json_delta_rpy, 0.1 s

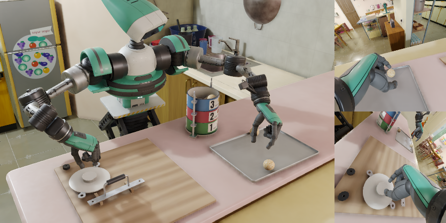R 495 -410 80, -1 1 -100, 21 98 1, 12, tips 15 27 125, 15 66 125, 6 43 74, -10 40 66, -22 39 60. L 715 135 95, 12 -42 -90, -99 -15 -6, 28, tips 15 -17 124, 15 -76 125, 6 -43 74, -10 -41 66, -21 -39 59. Base. Camera 1362 -645 701, -76 47 -45, 53 85 -1

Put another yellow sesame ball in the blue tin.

{"left": {"position": {"x": 10.3, "y": 1.8, "z": -6.2}, "rotation": {"roll": -0.2, "pitch": 0.0, "yaw": 0.9}}}
